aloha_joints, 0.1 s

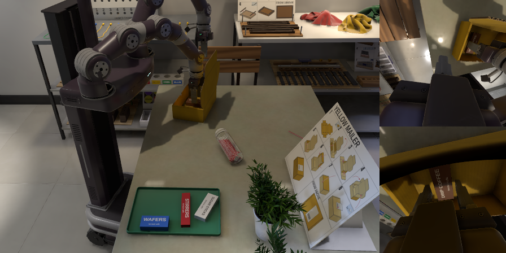R joints -61 67 10 62 1 41 61, 307 263 793, -1 0 -100, 0 -100 0, 56. L joints 57 31 11 105 17 43 -70, 291 464 940, 8 -25 -97, 1 -97 25, 0. Torso joints 714. Base. Camera 757 -1139 1628, -27 78 -57, 95 31 -3
[0.998, 0.541, 0.198, 1.835, 0.303, 0.753, -1.218, 0.00, -1.067, 1.171, 0.180, 1.080, 0.012, 0.709, 1.056, 0.59, 0.714, 0.000, 0.000, 0.000]

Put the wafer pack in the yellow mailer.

[0.998, 0.540, 0.198, 1.836, 0.303, 0.752, -1.217, 0.00, -1.069, 1.000, 0.206, 1.216, 0.012, 0.719, 1.058, 0.59, 0.714, 0.000, 0.000, 0.000]
